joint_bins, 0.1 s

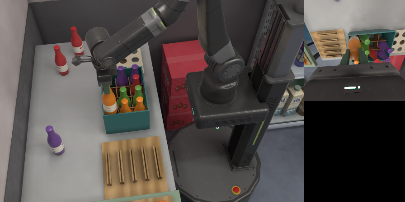R joints -14 27 90 0 63 14, 511 47 259, 0 0 -100, 0 -100 0, 27. Torso joints 473. Base. Camera 453 873 1238, -8 -60 -79, -99 14 0

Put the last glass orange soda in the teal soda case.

128 132 131 128 121 128 0 128 128 128 128
